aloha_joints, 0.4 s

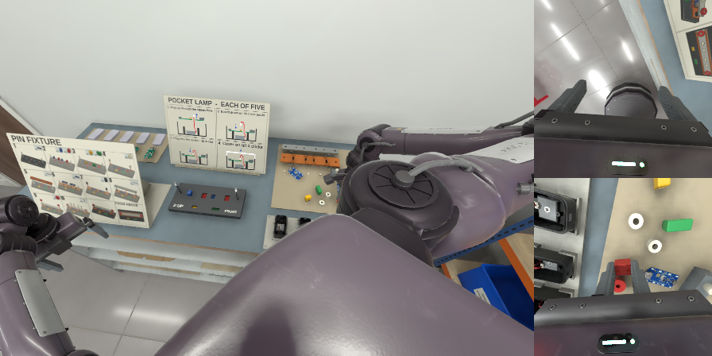R joints 81 124 -117 113 -56 -8 21, 151 -535 45, 0 0 -100, 81 -59 0, 23. L joints 40 -8 1 62 -29 -104 32, 621 128 107, 0 0 -100, 0 -100 0, 110. Torso joints 775. Base. Head -49 52. Camera 103 -61 679, 40 -47 -79, -76 -65 0
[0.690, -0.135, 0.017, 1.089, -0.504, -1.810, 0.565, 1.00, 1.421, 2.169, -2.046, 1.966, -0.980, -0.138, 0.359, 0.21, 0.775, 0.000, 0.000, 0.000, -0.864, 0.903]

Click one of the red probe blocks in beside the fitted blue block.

[0.690, -0.131, 0.011, 1.077, -0.502, -1.797, 0.567, 1.00, 1.475, 2.113, -1.972, 2.134, -1.126, -0.207, 0.616, 0.00, 0.779, 0.000, 0.000, 0.000, -0.863, 0.903]
